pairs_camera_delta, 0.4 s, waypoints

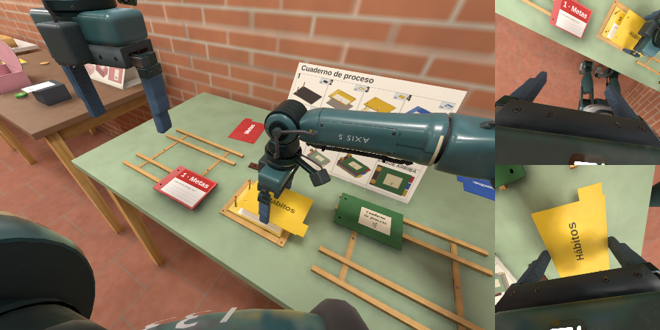R 69 82 504, 1 75 66, -53 56 -63, 109. L -169 -71 301, 0 75 66, 94 23 -26, 110. Base. Head 21 41. Camera 467, 0 -75 -66

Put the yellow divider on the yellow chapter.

R: position x=-8 y=-9 z=+11 rotation rx=+0.5 ry=-0.1 rz=+0.0 grip=-6 | L: position x=+0 y=+0 z=+0 rotation rx=+0.0 ry=+0.0 rz=+0.0 | base forward=+0 left=+0 turn_left=+0.0
